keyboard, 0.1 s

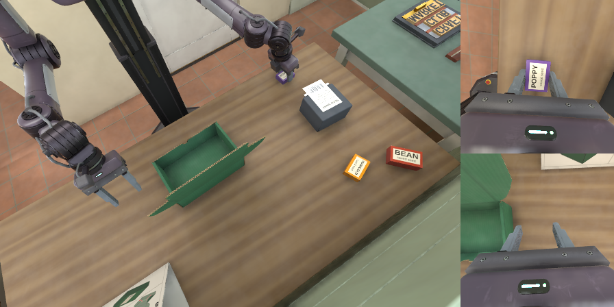R -343 591 158, 25 90 -35, -81 0 -58, 60. L 148 712 651, 21 97 15, 58 0 -81, 44. Base. Camera 732, -9 91 41, 100 9 0

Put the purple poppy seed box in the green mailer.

L> r5 x3
